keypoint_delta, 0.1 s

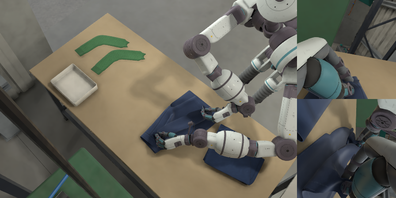R 320 1592 791, -61 54 57, -68 0 -73, 0, tips 21 51 150, 28 72 154, 6 71 154. L 29 1606 637, -62 54 57, 71 8 70, 0, tips 22 -46 154, 29 -67 155, 6 -64 153. Base. Camera 1677, -2 88 48, 100 2 0

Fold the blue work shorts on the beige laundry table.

R503507497497500497503500504t505527488i501476490m501489495 L502504498500498502500498502t504462483i499525489m501509495 B500500500
